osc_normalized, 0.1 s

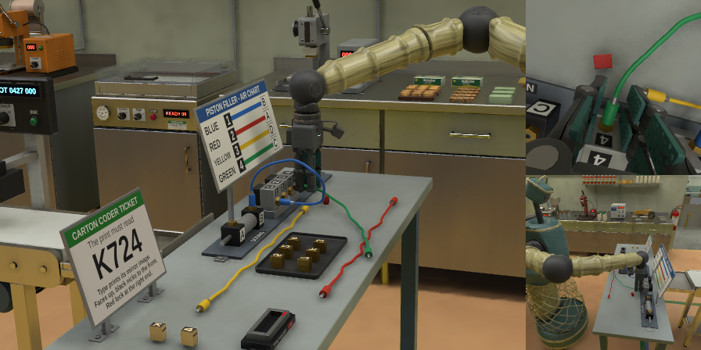R 811 -105 58, 1 0 -100, -13 99 0, 27. Camera -44 1609 617, 48 -84 -27, -87 -49 -3

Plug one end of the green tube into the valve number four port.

[0.000, 0.000, 0.000, 0.000, 0.000, 0.000, 0.42]
